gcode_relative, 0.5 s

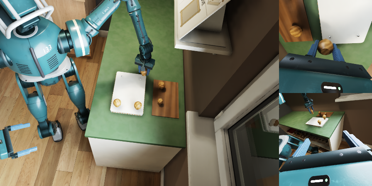R 425 -118 237, -7 95 -32, 100 8 2, 110. L 191 554 111, 3 7 -100, -73 -68 -7, 44. Base. Camera 862 98 1165, -43 30 -85, 41 91 11

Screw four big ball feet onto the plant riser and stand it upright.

T2 G91 G1 X-9.5 Y-7.7 Z-22.1 A-3.3 B1.3 C4.4 S32.7
